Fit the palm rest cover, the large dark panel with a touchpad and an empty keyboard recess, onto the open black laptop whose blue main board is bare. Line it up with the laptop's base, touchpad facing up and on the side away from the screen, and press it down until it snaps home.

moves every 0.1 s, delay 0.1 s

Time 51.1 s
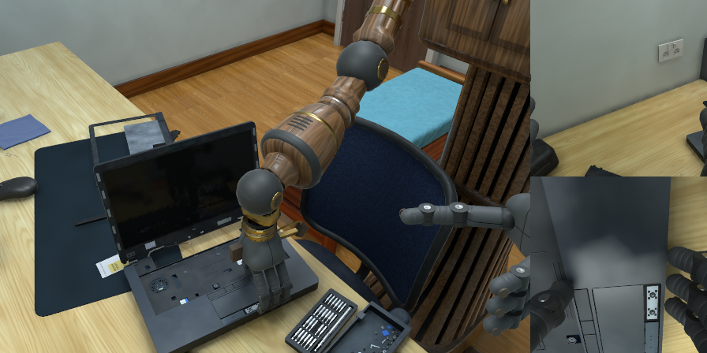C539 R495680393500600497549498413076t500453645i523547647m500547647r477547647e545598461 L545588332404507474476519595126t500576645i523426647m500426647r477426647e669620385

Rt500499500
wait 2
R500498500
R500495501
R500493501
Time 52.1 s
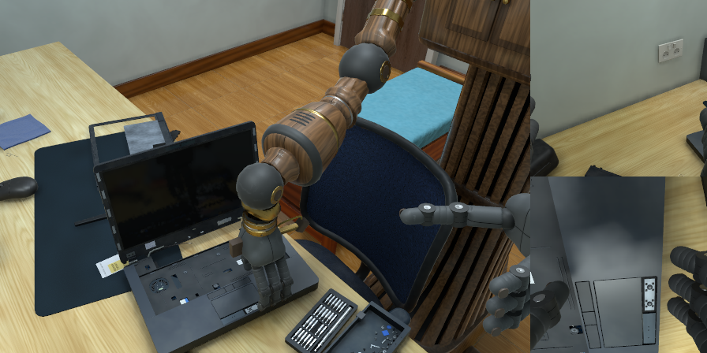C539 R495677394500600497549498413079t500451645i523548647m500548647r477548647e547600461 L545588332404507474476519595126t500576645i523426647m500426647r477426647e669620385

hold
hold
R500500500
R499500501t500505500i500495500m500495500r500495500
R494499506t500512500i500488500m500488500r500488500
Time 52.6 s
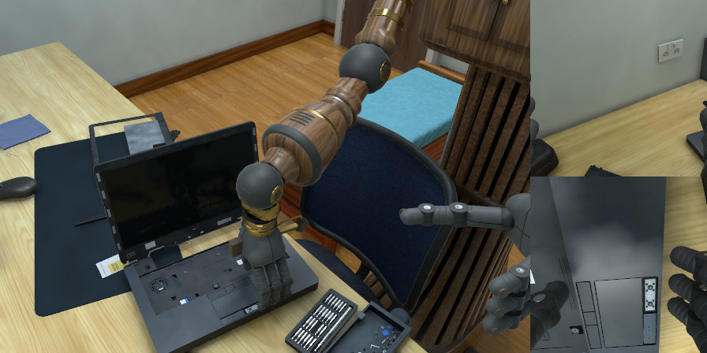C539 R495677394500600497549498413079t500451645i523547647m500547647r477547647e546600461 L545588332404507474476519595126t500576645i523426647m500426647r477426647e669620385

R489499512501500500500
R485499516t500509500i500488500m500488500r500488500
R483499517t500511500i500488500m500488500r500488500
R483500517t500511500i500488500m500488500r500488500
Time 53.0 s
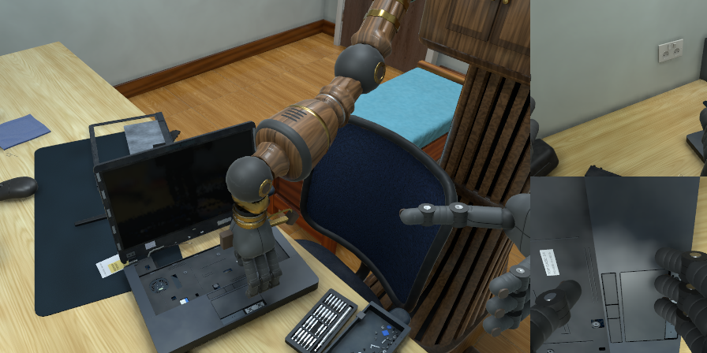C539 R489677400500600498549499413053t500462645i523533647m500533647r477533647e544602465 L545588332404507474476519595126t500576645i523426647m500426647r477426647e669620385

R485502516501500500500t500511500i500495500m500495500r500495500
R487504514t500505500i500495500m500495500r500495500
R489504512t500501500i500499500m500499500r500499500
R490505510t500506498i500495499m500495499r500495499
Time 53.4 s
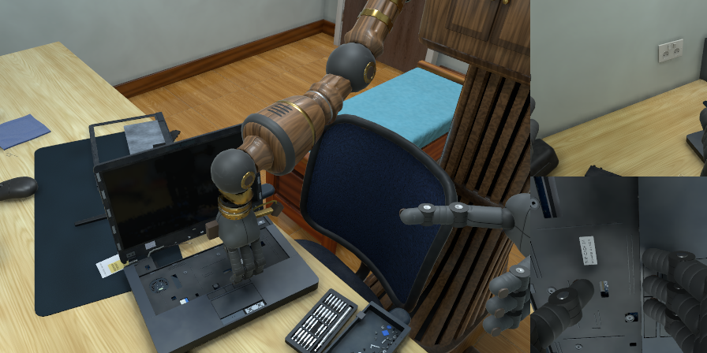C539 R483678406500600499549499413038t500471645i523526647m500526647r477526647e541602467 L545588332404507474476519595126t500576645i523426647m500426647r477426647e669620385

R493505508t500501500i500499500m500499500r500499500
R496502504t500507498i500497499m500497499r500497499
Rt500501500i500501500m500501500r500501500
R500499500
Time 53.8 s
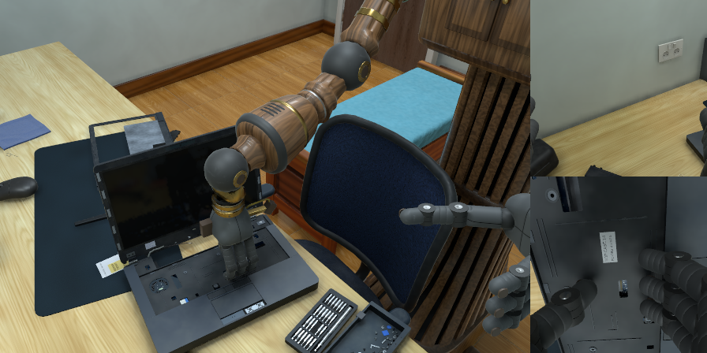C539 R481680408500600499549499413031t500475644i523524646m500524646r477524646e539602469 L545588332404507474476519595126t500576645i523426647m500426647r477426647e669620385

hold
hold
R500503500
R500506500
R500506500
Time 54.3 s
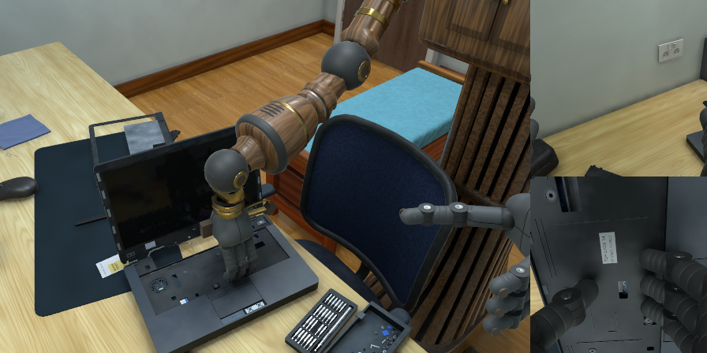C539 R481681408500600499549499413032t500475644i523525646m500525646r477525646e539602469 L545588332404507474476519595126t500576645i523426647m500426647r477426647e669620385

R500506500
R500508501r500500501
R500510501t500499501i500500501m500500501
R500513501
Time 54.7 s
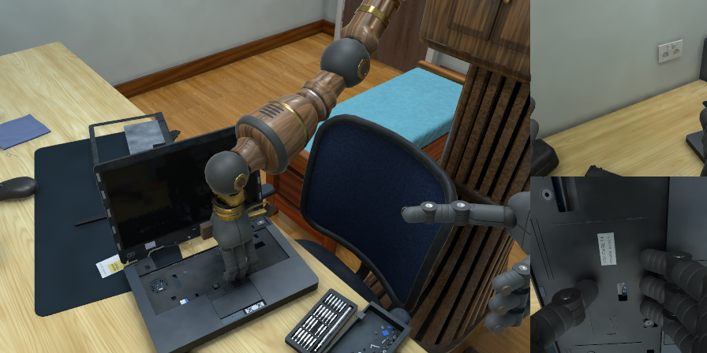C539 R481682408499600499549499413032t500474644i523524646m500524646r477524646e538600468 L546588332404507474476519595126t500576645i523426647m500426647r477426647e669620385

R500514501
R500515502m500501501r500501501
R500516502r500502501
Ri500502501m500502501
hold
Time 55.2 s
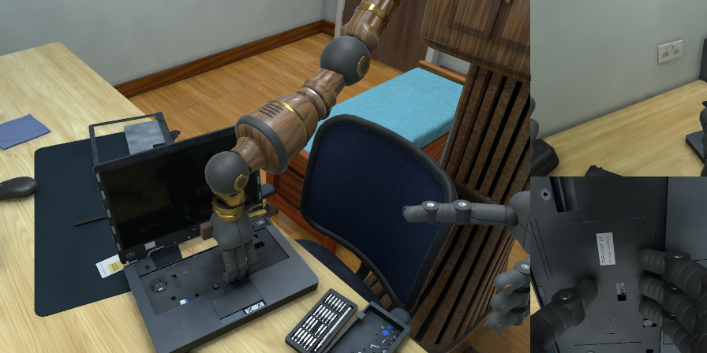C539 R481682408499600499549499413032t500474644i523524646m500523646r477523646e537599468 L546588332404507474476519595126t500576645i523426647m500426647r477426647e669620385

Rr500503501
Rt500499501m500503501
hold
Ri500503502
Rm500503502r500504502
Rt500499502
Rm500504502
hold
R498502499t500494501i500508501m500509501r500509501
R499501500t500483501i500519501m500519501r500520501
R501497501t500471499i500528499m500528499r500529499
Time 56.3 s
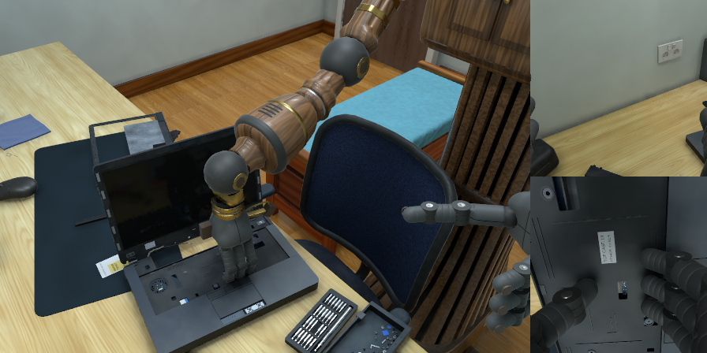C539 R480681408500600499549499413035t500473646i523526647m500526647r477527647e537600468 L545588332404507474476519595126t500576645i523426647m500426647r477426647e669620385

R501483501498500502500t500466498i500528499m500528499r500526498
R500467498496500504500t500482498i500523498m500517498
R497459496493500507500t500496499i500507499m500504499r500504499
R494457494490500510500t500504500i500497500m500497500r500496500
